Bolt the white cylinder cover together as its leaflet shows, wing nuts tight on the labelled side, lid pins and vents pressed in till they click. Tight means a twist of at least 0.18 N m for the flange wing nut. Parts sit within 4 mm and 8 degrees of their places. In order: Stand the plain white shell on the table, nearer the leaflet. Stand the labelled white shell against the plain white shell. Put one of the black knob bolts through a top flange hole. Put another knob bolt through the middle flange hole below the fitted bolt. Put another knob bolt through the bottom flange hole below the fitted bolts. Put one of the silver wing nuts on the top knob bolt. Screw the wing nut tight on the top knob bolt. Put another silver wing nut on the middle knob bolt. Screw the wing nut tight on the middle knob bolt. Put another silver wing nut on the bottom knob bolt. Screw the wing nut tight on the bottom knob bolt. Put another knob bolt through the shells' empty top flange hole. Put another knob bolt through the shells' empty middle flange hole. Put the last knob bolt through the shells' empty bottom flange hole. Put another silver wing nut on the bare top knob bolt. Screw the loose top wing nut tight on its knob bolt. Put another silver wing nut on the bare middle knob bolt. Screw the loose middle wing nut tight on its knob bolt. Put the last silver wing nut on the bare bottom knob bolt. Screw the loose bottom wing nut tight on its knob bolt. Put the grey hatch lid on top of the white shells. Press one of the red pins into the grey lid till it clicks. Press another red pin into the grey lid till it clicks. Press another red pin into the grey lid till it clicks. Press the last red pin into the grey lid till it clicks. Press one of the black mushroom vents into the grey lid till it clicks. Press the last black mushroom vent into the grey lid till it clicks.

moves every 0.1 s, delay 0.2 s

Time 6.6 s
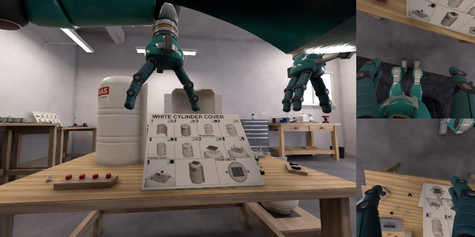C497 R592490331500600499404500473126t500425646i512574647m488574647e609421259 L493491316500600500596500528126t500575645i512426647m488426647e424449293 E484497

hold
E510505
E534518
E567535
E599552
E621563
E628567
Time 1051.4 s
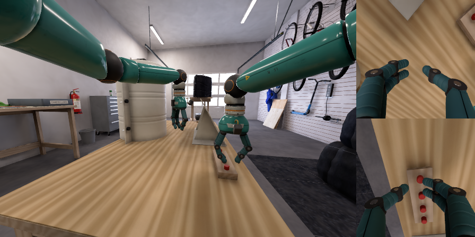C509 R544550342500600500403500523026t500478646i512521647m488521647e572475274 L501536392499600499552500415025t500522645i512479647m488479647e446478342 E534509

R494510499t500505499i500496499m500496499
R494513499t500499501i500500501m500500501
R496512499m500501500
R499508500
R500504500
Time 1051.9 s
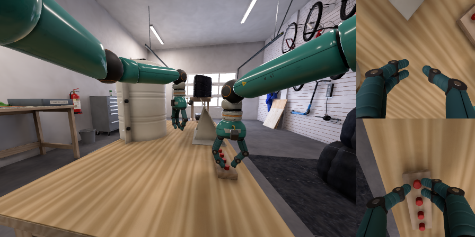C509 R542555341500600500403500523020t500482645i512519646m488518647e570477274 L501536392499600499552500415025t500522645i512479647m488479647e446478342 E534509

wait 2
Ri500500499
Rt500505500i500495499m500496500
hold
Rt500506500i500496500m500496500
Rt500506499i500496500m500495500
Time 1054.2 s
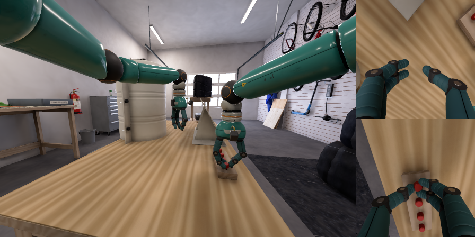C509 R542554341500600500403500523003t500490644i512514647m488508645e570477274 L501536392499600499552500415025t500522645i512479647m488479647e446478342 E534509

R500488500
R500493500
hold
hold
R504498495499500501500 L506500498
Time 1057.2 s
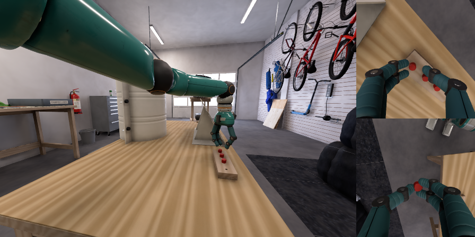C509 R586516282500600500403500522003t500490644i512513646m488508646e625448219 L549552374500600500552500415024t500521645i512479646m488480647e486487335 E534509

L495513499
L498510500t500502501
L500505500
hold
hold
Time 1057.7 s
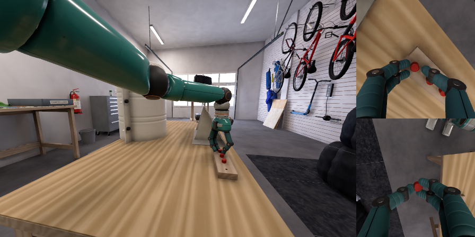C509 R586516282500600500403500522003t500490644i512513646m488508646e625448219 L546558373500600500552500415021t500520645i512481646m488482646e482490335 E534509

Lt500497501i500503501m500503501
Lt500496500i500504500
Lt500495500i500505500m500504500
Ri500479490m500490496 Lt500494500i500505500m500505500
Lt500495500i500505500m500505500
Lt500500499i500501500m500505500
Lt500501500m500505500
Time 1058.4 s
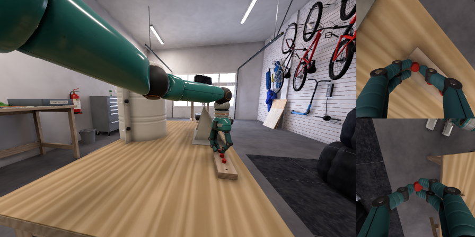C509 R586516282500600500403500522003t500490644i512513646m488508646e625448219 L546557373500600500552500415012t500515646i512486647m488485647e482490335 E534509

Lm500505500
Li500499500m500505500
Lm500505500
L500503499t500499500i500501500m500500499
L500502499t500488495i500511496m500506497
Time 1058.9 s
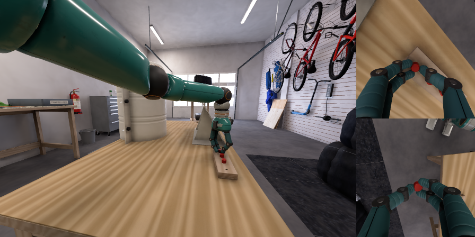C509 R586516282500600500403500522003t500490644i512513646m488508646e625448219 L546557373500600500552500415009t500515646i512486647m488492647e482490335 E534509

L500500499t500478489i500519492m500515492
L500497500t500471483i500525488m500521489
L500493500t500474485i500527487m500515492
L500487500t500481490i500525489m500508496
L500483500t500488494i500521491m500502499
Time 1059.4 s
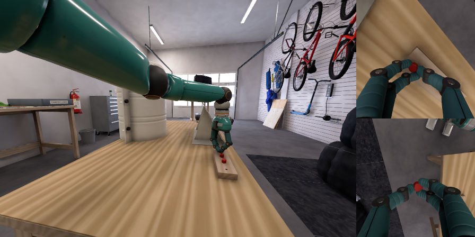C509 R586516282500600500403500522003t500490644i512513646m488508646e625448219 L546557373500600500552500415000t500509643i512485647m488503641e482490335 E534509

L500485500t500490496i500519492m500501500
L500488500t500491496m500501500
Lt500492497i500517493m500500501
L500498500
Lm500500499
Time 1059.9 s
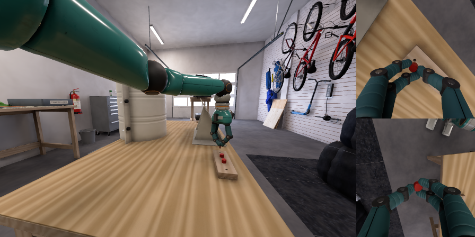C509 R586516282500600500403500522003t500490644i512513646m488508646e625448219 L546549373500600500552500415000t500510644i512485647m488502642e481487337 E534509

Lt500488494i500519492m500503498
Lt500483491i500522489m500506496
L500505500t500486493i500521491m500504498
L500510500t500492496i500517493m500499500
L500514500e502503499
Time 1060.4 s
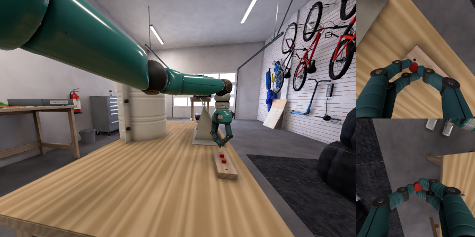C509 R586516282500600500403500522003t500490644i512513646m488508646e625448219 L546549373500600500552500415000t500510644i512485647m488503642e481486337 E534509

L500516500
L500513500t500490496i500518493m500502500
L500509500t500487494i500520491m500504498
Rt500518491i500478489 L500506500t500484492i500522490m500506497
L500504500t500486494i500520491m500504498
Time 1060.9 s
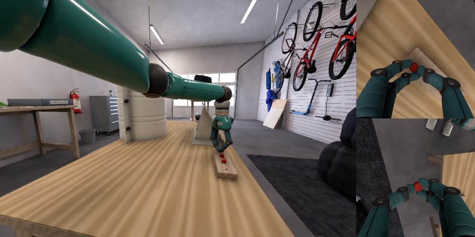C509 R586516282500600500403500522003t500490644i512513646m488508646e625448219 L546556373500600499552500415000t500511644i512486647m488502642e482489336 E534509

Lt500491496i500517493m500500501
Lt500488495i500519492m500502499
Lt500484493i500521491m500505498
Lt500481491i500523489m500507496
Lt500485493i500519492m500506497
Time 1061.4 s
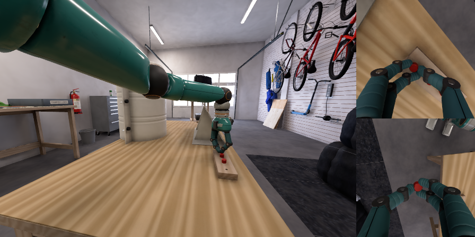C509 R586516282500600500403500522003t500490645i512513646m488508646e625448219 L546557373500600500552500415000t500511644i512486647m488503642e482490336 E534509

Lt500495498i500507498m500501499
Lt500501500i500499500m500498500
Lt500503500i500498500m500497501
Lt500503500i500497500m500495501
L499502500t500504500i500495500m500494501
Lt500510500i500490500m500479503
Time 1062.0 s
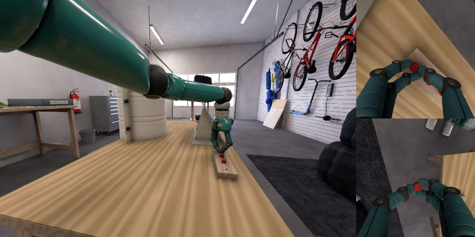C509 R586516282500600500403500522003t500490645i512513646m488508646e625448219 L546557373500600500552500415002t500513645i512485647m488503642e482490336 E534509

Lt500511500i500489500m500474504
Lt500510500i500491500m500473504
Lt500507501i500493501m500488502
Lt500500501i500499501m500500501
Lt500487496i500509498m500511498
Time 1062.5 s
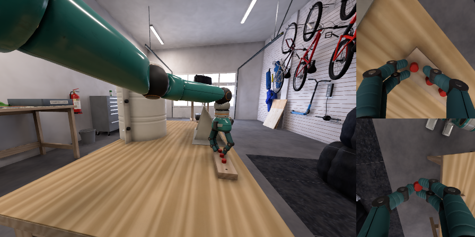C509 R586516282500600500403500522003t500490645i512513646m488508646e625448219 L546558373500600500552500415029t500524645i512476646m488479645e482490336 E534509

Lt500475491i500519495m500520495
Lt500471486i500523492m500524491
Lt500509504i500496502m500493502
Lt500517507i500494503m500484506
Ri500478488m500491496 Lt500519507i500494503m500480507
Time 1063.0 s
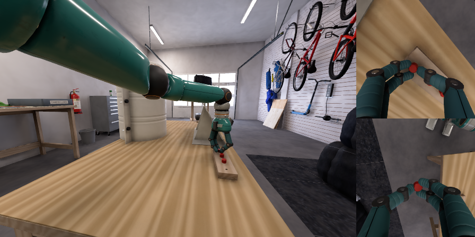C509 R586516282500600500403500522003t500490645i512513646m488508646e625448219 L546558373500600500552500415003t500508639i512484644m488493641e482490335 E534509

L500498500t500508503m500491503
L500496500t500504501i500496501
L500490501t500501500i500499500m500497500
L500483500t500498499i500501499m500501499
L500481500t500497499i500502499m500502499
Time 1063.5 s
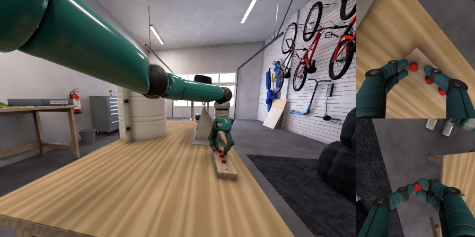C509 R586516282500600500403500522003t500490645i512513646m488508646e625448219 L546557373500600500552500415031t500525647i512477647m488477648e482489336 E534509

L500483500t500497499
L500487500i500501500m500502500
L500492500
hold
L500499500
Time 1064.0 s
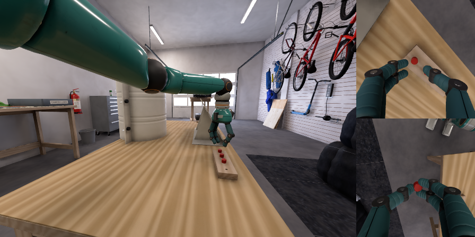C509 R586516282500600500403500522003t500490645i512513646m488508646e625448219 L546548373500600500552500415027t500523646i512478647m488478647e481485337 E534509

hold
hold
L501504499500495500500
L501508498500491500500
L501509498500490500500
L501508499500490500500
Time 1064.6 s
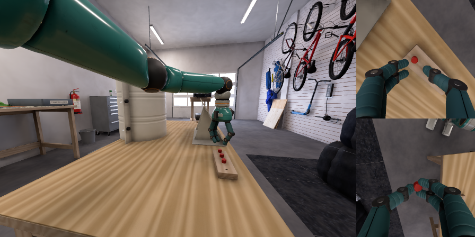C509 R586516282500600500403500522003t500490645i512513646m488508646e625448219 L546548373500600500555500416026t500523645i512479647m488479647e481485337 E534509

L501505499
L501502500500498500500
L500500500
hold
hold
